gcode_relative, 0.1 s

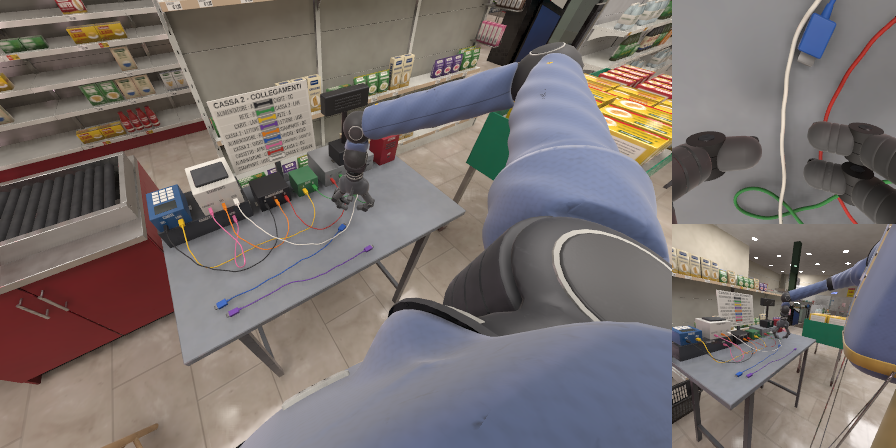R 646 -521 51, 7 -7 -100, 79 61 1, 31, tips 0 -27 158, 15 26 160, -15 26 160. Base. Head -36 50. Camera 118 -55 784, 52 -38 -77, -59 -81 0

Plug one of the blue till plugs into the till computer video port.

G91 G1 X-2.7 Y2.8 Z-1.7 A-0.1 B0.1 C-0.5 S31.2
